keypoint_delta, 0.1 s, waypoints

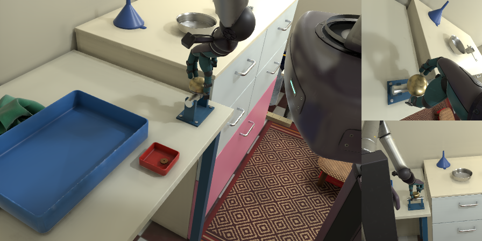R 86 485 812, 2 100 0, -40 0 92, 65, tips 15 7 124, 24 87 125, 7 86 125, -10 40 66, -21 39 60. Camera 1373, 4 61 79, 100 -7 0

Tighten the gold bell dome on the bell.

R503500499544501543446500453t500500500i500501500m500501500r500500500l500500500
